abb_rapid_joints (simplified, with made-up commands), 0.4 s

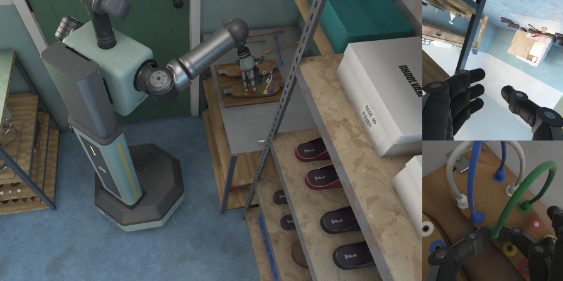R joints 109 20 -141 81 -78 5 -48, 589 -384 831, 0 -57 -82, -98 -16 12, 5, tips 0 -11 143, 23 77 145, 0 12 146, -23 78 145. L joints 36 26 -138 66 -68 43 -126, -81 306 563, -99 -9 -6, 11 -95 -30, 22, tips 0 21 145, 23 -19 147, 0 -19 147, -23 -19 147. Torso joints 640. Base. Camera -537 -823 2089, 46 28 -84, 57 -82 4
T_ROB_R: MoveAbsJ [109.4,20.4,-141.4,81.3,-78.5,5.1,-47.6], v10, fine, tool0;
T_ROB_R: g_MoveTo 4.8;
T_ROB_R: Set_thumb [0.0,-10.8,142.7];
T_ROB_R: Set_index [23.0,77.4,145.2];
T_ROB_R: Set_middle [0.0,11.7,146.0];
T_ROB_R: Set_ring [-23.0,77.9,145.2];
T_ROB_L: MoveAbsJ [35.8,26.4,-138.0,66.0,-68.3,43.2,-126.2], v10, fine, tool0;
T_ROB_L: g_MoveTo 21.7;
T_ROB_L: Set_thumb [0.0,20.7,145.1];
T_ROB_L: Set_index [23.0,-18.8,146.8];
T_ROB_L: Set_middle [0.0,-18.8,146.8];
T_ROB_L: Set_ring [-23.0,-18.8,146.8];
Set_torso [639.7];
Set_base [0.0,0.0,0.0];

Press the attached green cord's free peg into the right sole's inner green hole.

T_ROB_R: MoveAbsJ [109.8,20.8,-141.2,81.9,-78.5,5.4,-47.9], v10, fine, tool0;
T_ROB_R: g_MoveTo 1.1;
T_ROB_R: Set_thumb [0.0,-11.9,142.8];
T_ROB_R: Set_index [23.0,77.5,145.1];
T_ROB_R: Set_middle [0.0,10.9,146.2];
T_ROB_R: Set_ring [-23.0,77.5,145.4];
T_ROB_L: MoveAbsJ [35.9,26.7,-137.9,66.5,-68.3,43.0,-126.0], v10, fine, tool0;
T_ROB_L: Set_thumb [0.0,21.3,145.1];
T_ROB_L: Set_index [23.0,-18.5,147.0];
T_ROB_L: Set_middle [0.0,-18.5,147.0];
T_ROB_L: Set_ring [-23.0,-18.5,147.0];
